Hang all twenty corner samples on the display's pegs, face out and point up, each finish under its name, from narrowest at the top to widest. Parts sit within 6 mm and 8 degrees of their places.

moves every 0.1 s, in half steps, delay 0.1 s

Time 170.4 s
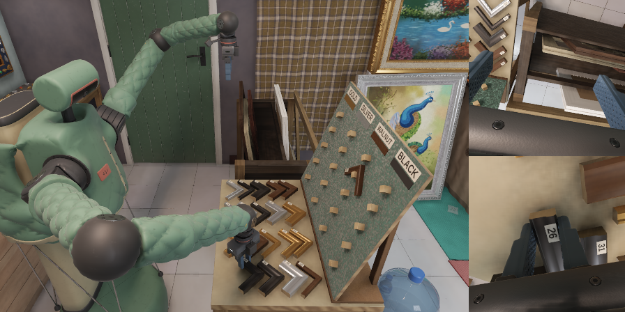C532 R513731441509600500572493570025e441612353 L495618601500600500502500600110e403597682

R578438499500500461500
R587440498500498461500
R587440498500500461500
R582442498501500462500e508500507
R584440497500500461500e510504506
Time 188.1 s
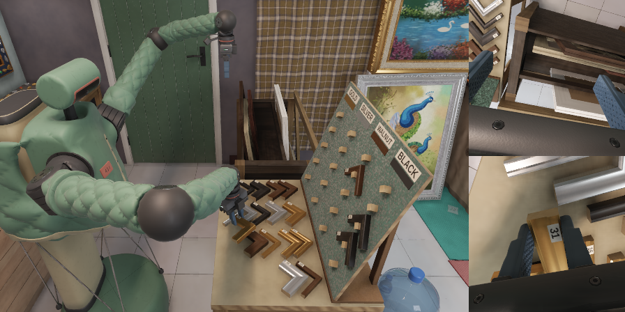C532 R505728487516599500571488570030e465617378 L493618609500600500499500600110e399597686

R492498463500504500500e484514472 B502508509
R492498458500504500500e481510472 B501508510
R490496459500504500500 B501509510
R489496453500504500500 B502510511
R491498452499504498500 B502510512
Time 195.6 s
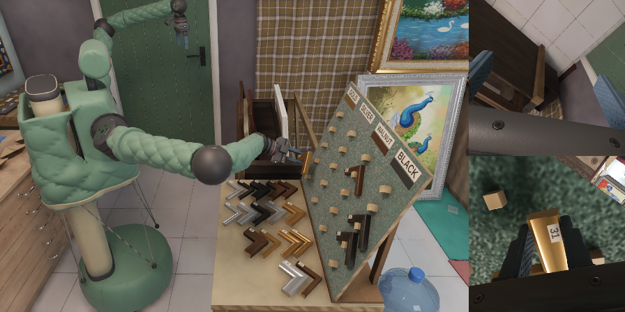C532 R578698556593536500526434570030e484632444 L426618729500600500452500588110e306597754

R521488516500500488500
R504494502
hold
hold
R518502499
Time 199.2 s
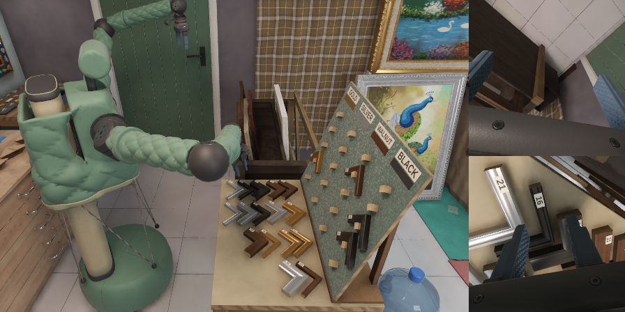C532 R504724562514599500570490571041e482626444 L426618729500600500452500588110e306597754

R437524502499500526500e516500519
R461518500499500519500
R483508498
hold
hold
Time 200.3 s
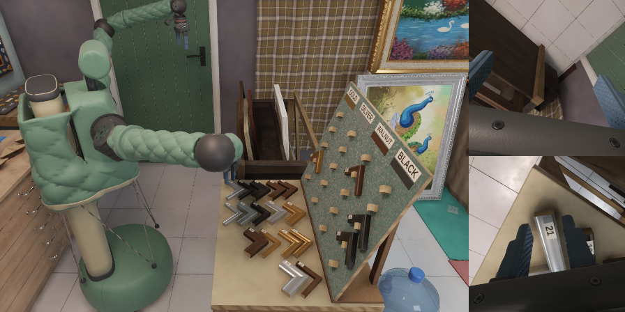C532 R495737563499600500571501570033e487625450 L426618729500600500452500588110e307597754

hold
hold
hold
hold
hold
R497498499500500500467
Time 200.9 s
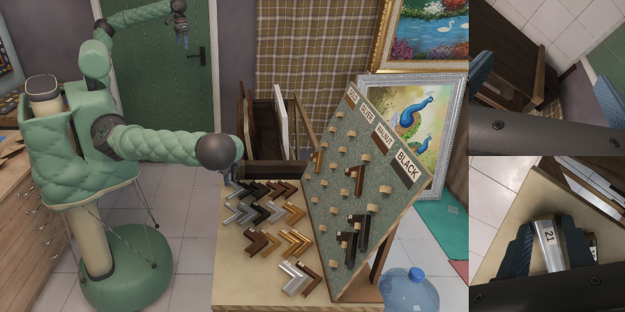C532 R495739562499600500571501570033e488625451 L426618729500600500452500588110e306597754

hold
hold
hold
R499486498501500497500
R502466499500500493500
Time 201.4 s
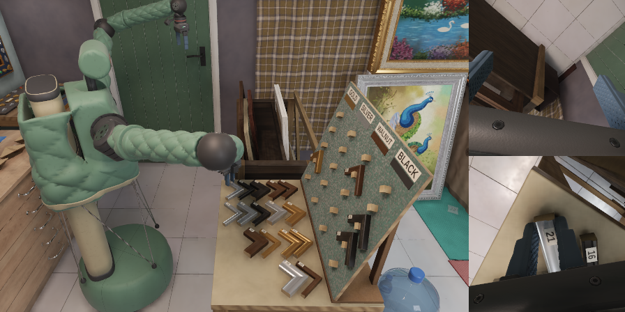C532 R495739562500600500571500570020e488625451 L426618729500600500452500588110e306597754

R517444493501500486500
R543430482500500477500
R566426471499500470500e467496464
R579432465498502469500e469506458
R587436463500502468500
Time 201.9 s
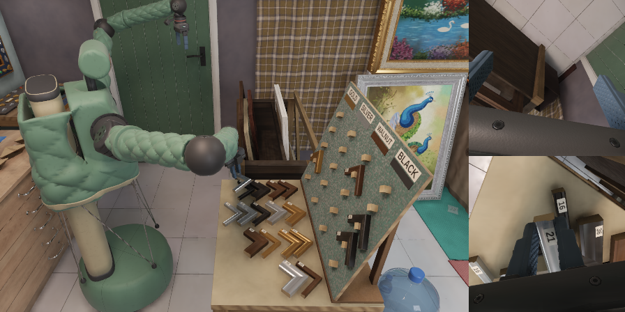C532 R508722557521598500570485570020e478624440 L426618729500600500452500588110e306597754

R589438462500500468500
R589438462497500467500
R591436461499500466500
R589434462500500468500
R585436462500500468500
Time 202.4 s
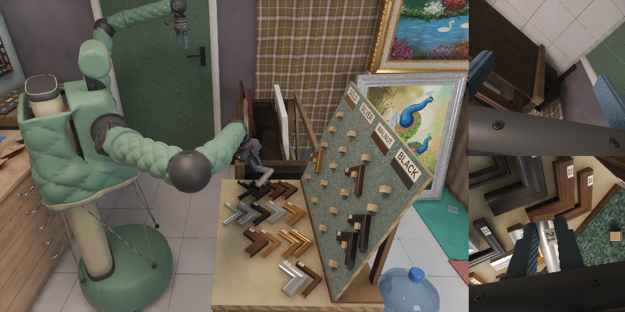C532 R530707548546589500563467570020e470628431 L426618729500600500452500588110e307597754

R586434461499500466500
R588434460499500466500e487526482
R583436463500500468500
R585434462500500468500
R585430462500500468500
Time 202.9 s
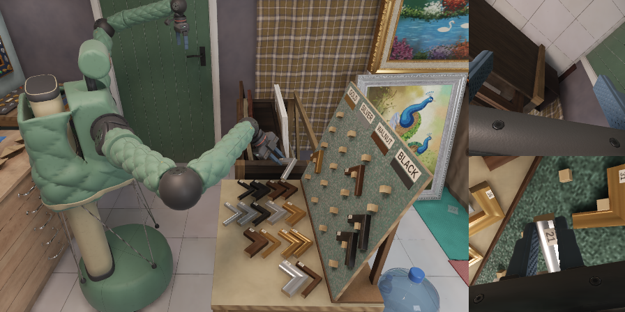C532 R557688536572569500549449570020e464638423 L426618729500600500452500588110e307597754

R583430463500500468500
R581430464500500468500
R583430463500502468500
R581432464500500468500
R579432465500500468500
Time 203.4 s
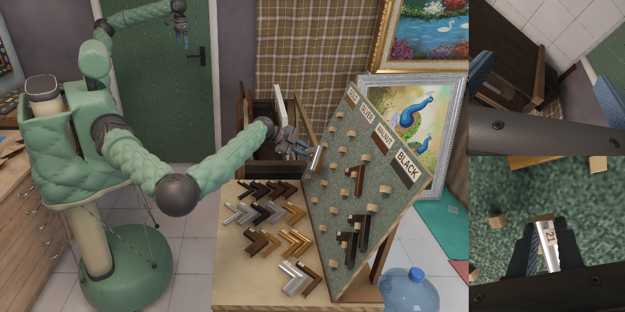C532 R580670526589545499533437570020e462641421 L426618729500600500452500588110e307597754

R570440469499500470500
R552458479499500478500
R531474489499500487500
R511486496
hold
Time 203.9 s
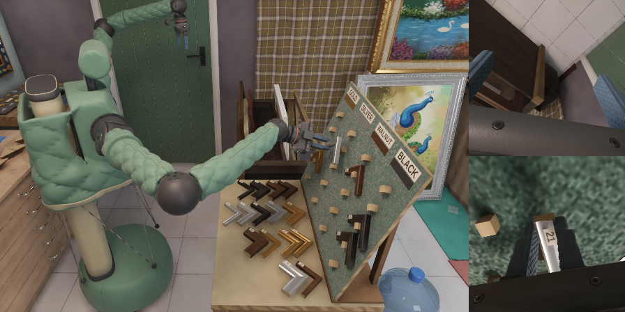C532 R593661521595530499522433571020e463640422 L426618729500600500452500588110e306597754

hold
hold
hold
R495494503
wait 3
R515502503
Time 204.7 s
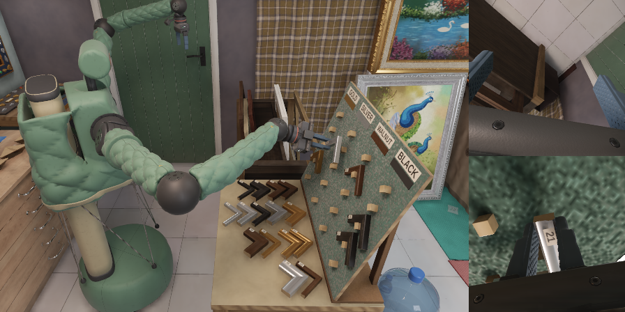C532 R593661521595530499522433571020e463639422 L426618729500600500452500588110e306597754

R532508503
R533508501
R528508500
R516506500
R503506501
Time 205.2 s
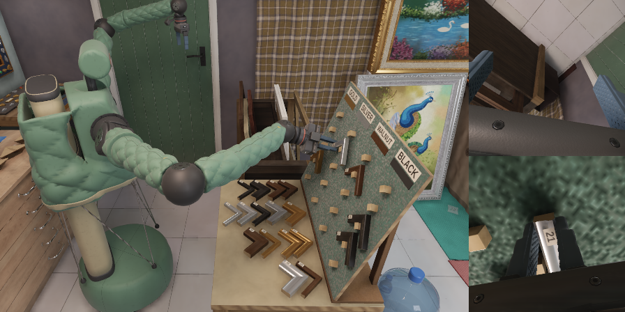C532 R601664521595530499522433571020e467634426 L426618729500600500452500588110e306597754

R497502499
R497498499
hold
hold
R496496500500500500511
hold
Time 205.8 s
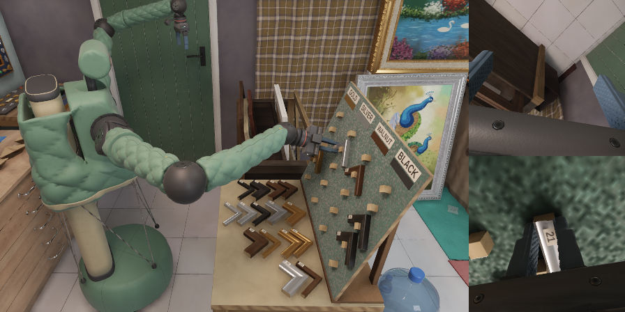C532 R602665521596530499522433571020e467634426 L426618729500600500452500588110e306597754

hold
R498494501
R494494501
R475490501499500503500
R452488500499500510500
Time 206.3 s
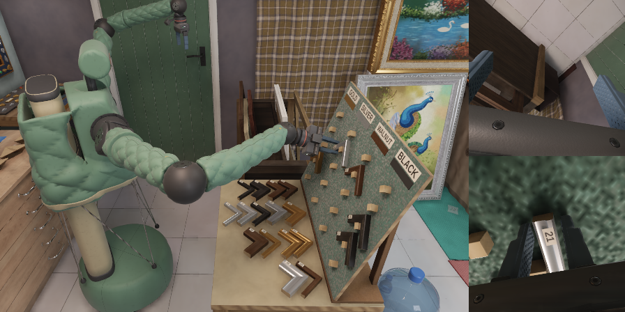C532 R601665521595530499522433571031e467634426 L426618729500600500452500588110e306597754

R426506499500500521500
R405530500501500530500e480540477
R399550501501500534500
R399562501500500535500
R403564503500500535500
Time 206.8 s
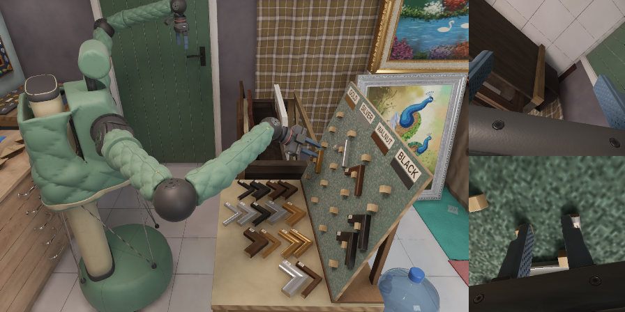C532 R579672522586551499537439570031e459648417 L426618729500600500452500588110e306597754

R402566502500500535500
R403564501501500534500
R399566501501502537500
R399562501500502535500
R399564501500500535500
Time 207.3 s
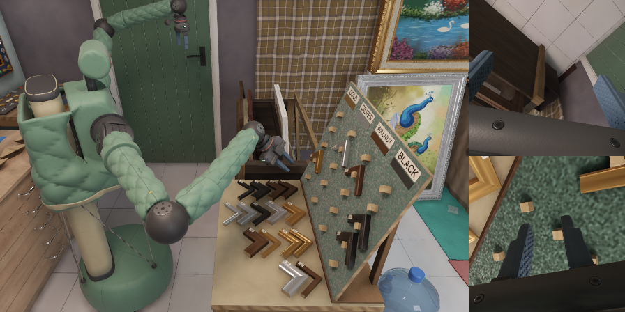C532 R552690522565576499555454570031e453663413 L426618729500600500452500588110e307597754

R401562500500500535500
R399560501500502535500
R397560502500502535500e491522496
R399560501500500535500e488520495
R394562501501500537500e486522496
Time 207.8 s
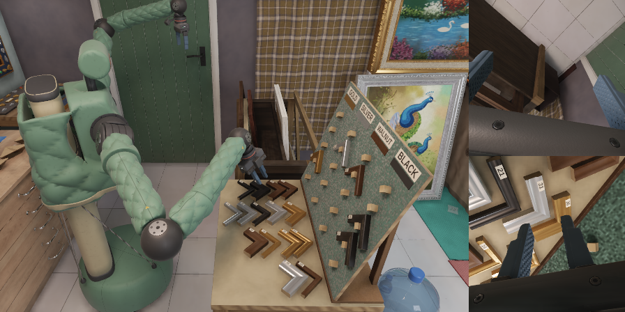C532 R528706523541591499566471570031e449674412 L426618729500600500452500588110e307597754

R396558500501502537500
R398558499500502535500
R403556501501500534500
R422550501501500530500
R449536500499502519500
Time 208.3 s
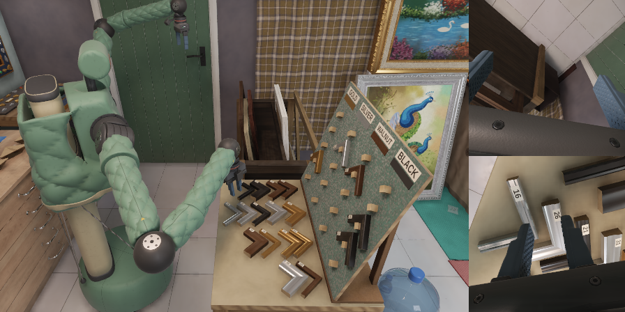C532 R500723523509600500572493570031e442686410 L426618729500600500452500588110e307597754

R472518500499502510500
R490504499500500504500
hold
hold
hold
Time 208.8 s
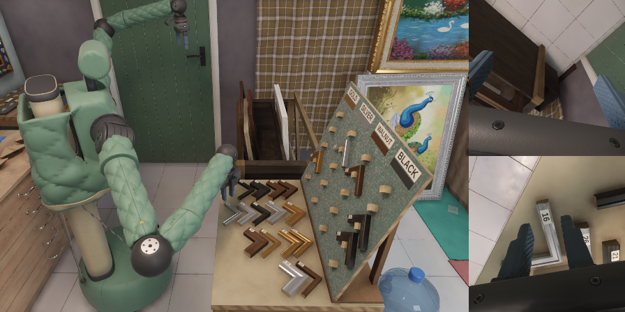C532 R494728523500600500572500569031e441688410 L426618729500600500452500588110e307597754

hold
hold
R500498500
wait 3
R496528498500500500497e501490497
R495558496
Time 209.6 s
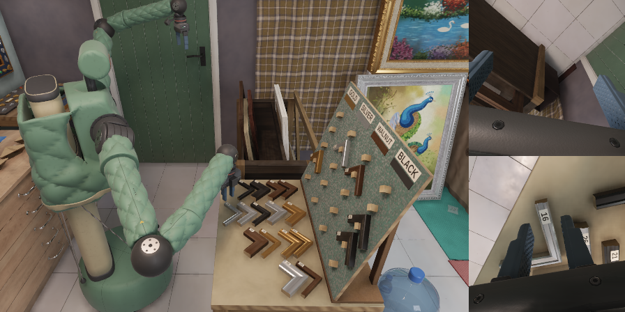C532 R494731523500600500572500569031e441687409 L426618729500600500452500588110e307597754

R497552495
R498532497
R497514499
hold
hold
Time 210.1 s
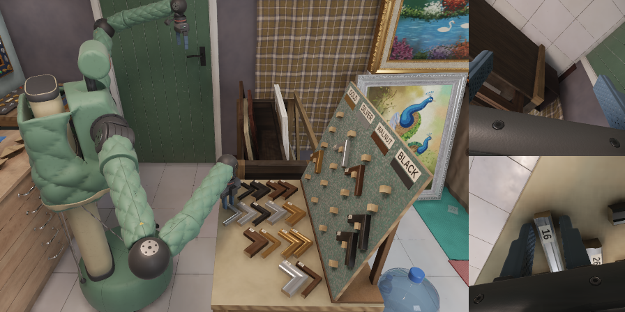C532 R494740522500600500572500569028e439689409 L426618729500600500452500588110e307597754

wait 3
R497496499499498498472
hold
R497496499500500500500
hold
hold
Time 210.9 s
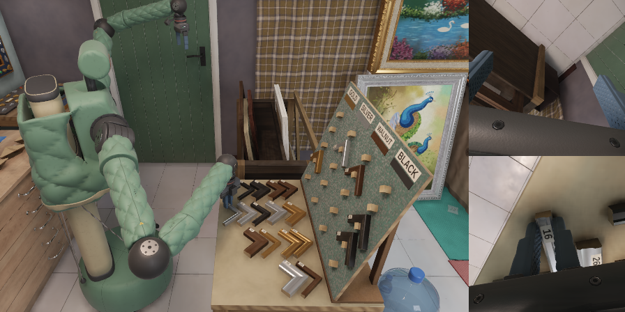C532 R494739522500600500572500570015e439689409 L426618729500600500452500588110e307597754

hold
R500486500501500497500
R500462500500500493500
R516440500501500486500
R547424501500500477500
R572418500499500470500
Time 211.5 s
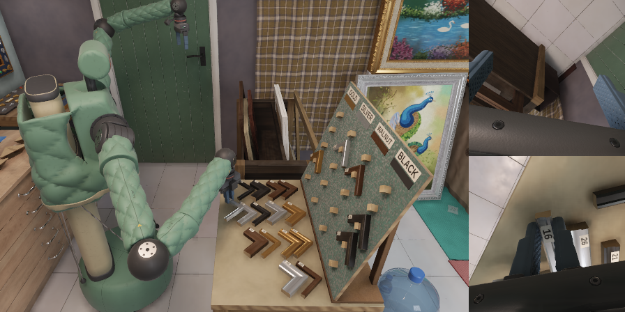C532 R497730522508600501572494570015e438691409 L426618729500600500452500588110e307597754

R587418498498500469500e536444507
R591422498500500468500e535436508
R592422500500500468500e531444505
R590424499500500468500e530448508
R590424499500500468500
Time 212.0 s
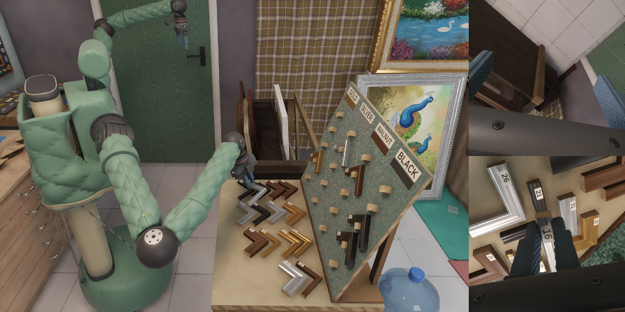C532 R521709522536593500567474570015e446680411 L426618729500600500452500588110e307597754

R591422498500500468500
R592418500500500468500
R588422500500500468500
R590420499500500468500
R587420498500500468500
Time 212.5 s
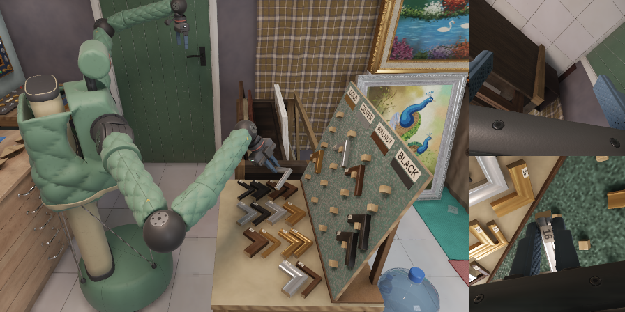C532 R547689522561579499557456570015e452666413 L426618729500600500452500588110e307597754

R588416500500500468500
R586418501500500468500
R588416500499500466500
R585418499500500468500e522434522
R585418499500500468500e524436525
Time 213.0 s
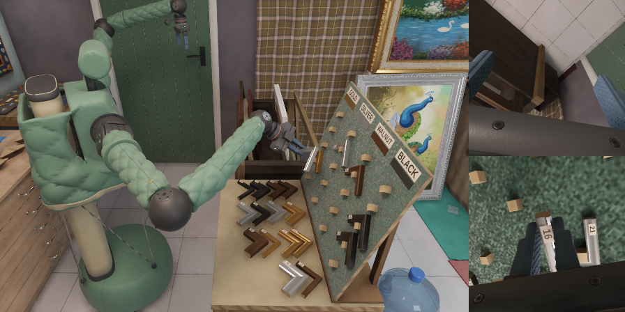C532 R572667521582557499542442570015e457649416 L426618729500600500452500588110e307597754

R585418499500500468500e526436529
R588416500500500468500e528434532
R576428500500500472500
R558448501499500478500
R534472499499500487500
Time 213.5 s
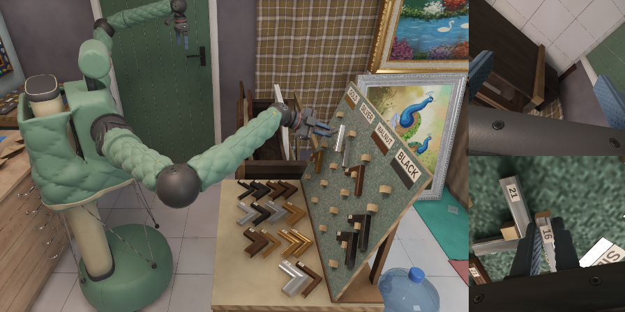C532 R596646521595532499524433571015e464633424 L426618729500600500452500588110e307597754

R513486499500500493500
hold
hold
hold
hold
R516502500
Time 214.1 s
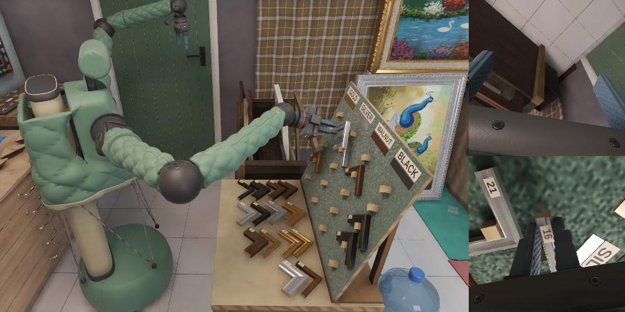C532 R598645521596529499521432570015e464632425 L426618729500600500452500588110e306597754

R532506500499498503500
R535508500
R528506500500500500500
R516508500
R504506500
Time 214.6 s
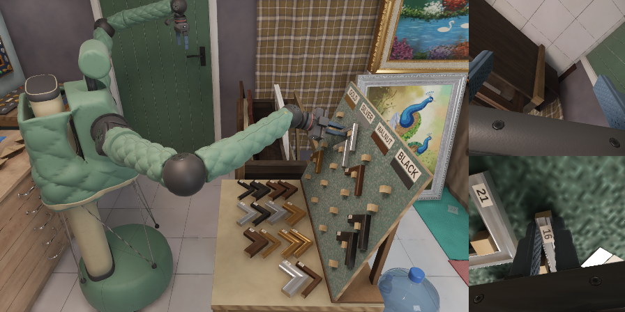C532 R606648521595530499522433571015e468628428 L426618729500600500452500588110e306597754

R497502499
hold
hold
R498498501500500500513
hold
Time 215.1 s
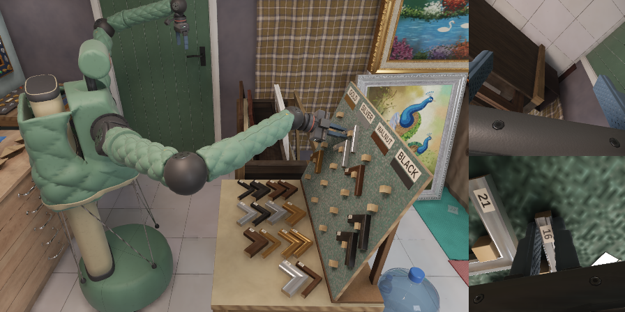C532 R607649521595530499522433571015e468628428 L426618729500600500452500588110e306597754

hold
R496494500
R491492501
R475490501500500504500
R455490503501500509500
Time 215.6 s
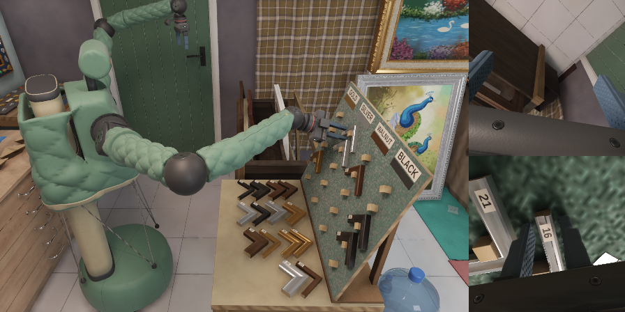C532 R605649521595531499523433571028e467629428 L426618729500600500452500588110e306597754

R431508512500500516500
R415534524499500526500
R412556532499500531500
R415566538500500532500
R419572540500500532500
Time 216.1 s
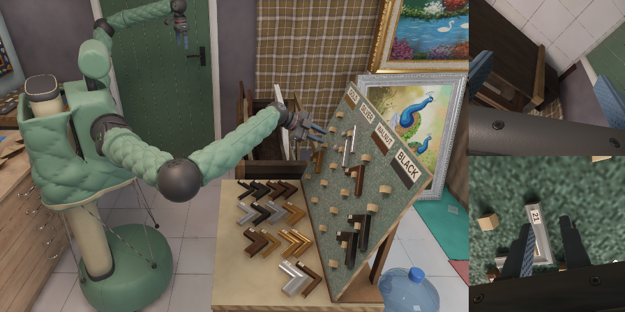C532 R584660527585552499537439570028e464631425 L426618729500600500452500588110e306597754

R419572540500500532500
R417574541500500532500
R416572539500500532500e518480522
R418570538500500532500e520482523
R418568538500498532500
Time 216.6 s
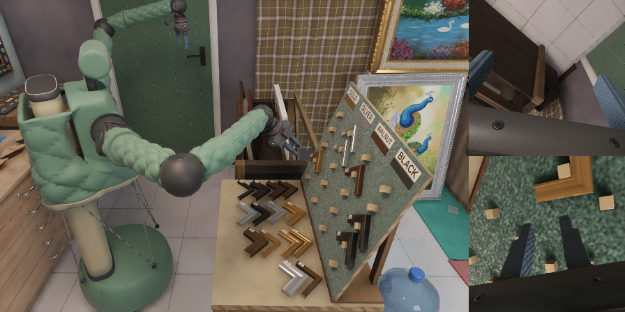C532 R565678537569573499552451570028e465628427 L426618729500600500452500588110e307597754

R416570539500498532500
R418570538499500531500
R418568538499500531500
R416566539500500532500
R417564537500500532500
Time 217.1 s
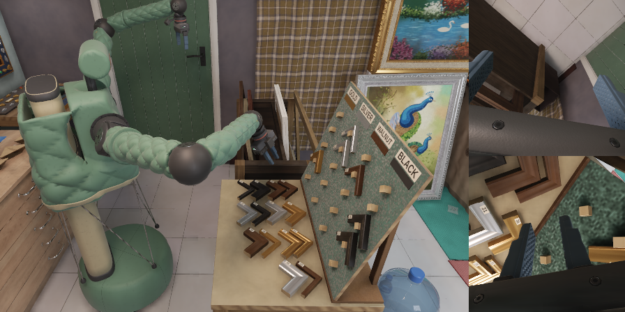C532 R540700549542591499564470571028e472622435 L426618729500600500452500588110e307597754

R415566538500500532500e537484543
R416564539502498531500
R417566537502500531500
R417566537500500532500
R421562535501498530500
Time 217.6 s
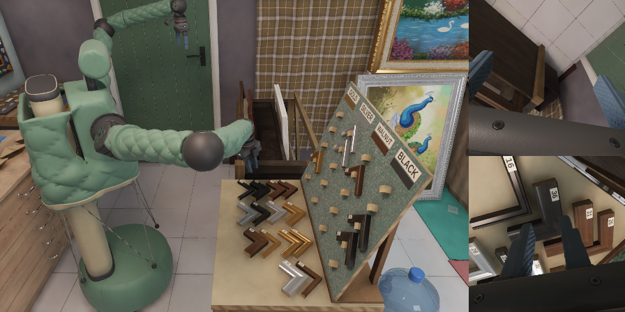C532 R518719560514599500570491571028e481619446 L426618729500600500452500588110e306597754

R437552527500500523500
R459538517500500516500e529508534
R479518508502500511500
R493504500
hold
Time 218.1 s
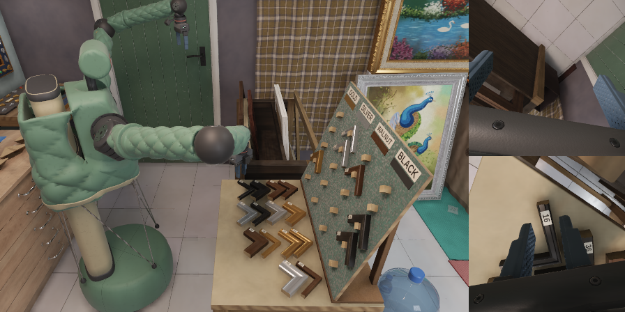C532 R508728564500600500571500571028e486620452 L426618729500600500452500588110e306597754

hold
R500528496500502500500
R500558493500504500500
R501554495
R501530497
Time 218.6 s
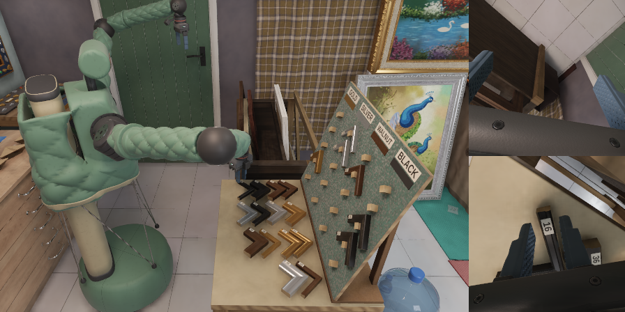C532 R508738563499600500572501569028e488622454 L426618729500600500452500588110e306597754

R499512498
hold
hold
hold
R499498498499500498472
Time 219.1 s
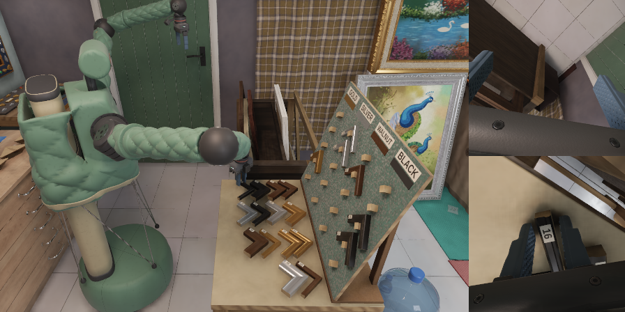C532 R508739563500600500572500569028e489622454 L426618729500600500452500588110e306597754

hold
R497498499500500500500
hold
R497494499
R500476500501500497500
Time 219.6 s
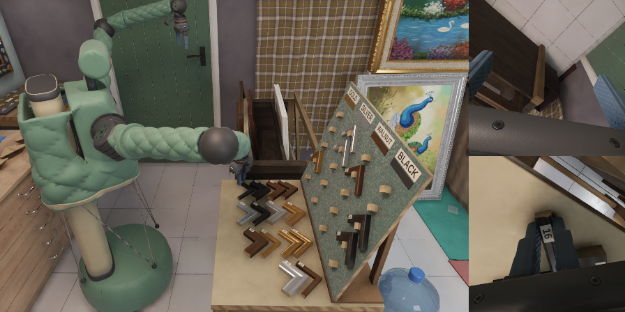C532 R508739563500600500572500569015e489622455 L426618729500600500452500588110e306597754

R504456495499500491500e489494485
R519438473500500484500e470500460
R537430448501500478500
R550432431500500477500
R554442425499500478500
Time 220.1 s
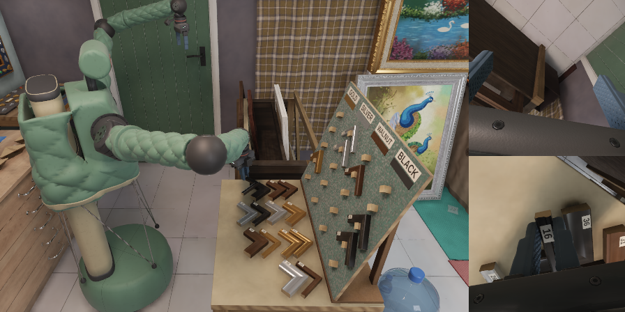C532 R514726556513599501571490569015e481623443 L426618729500600500452500588110e306597754

R556446421499500478500
R558446420498500476500e442576425
R556446421498500476500e447588436
R558444420499500478500e446596443
R554446422499500478500
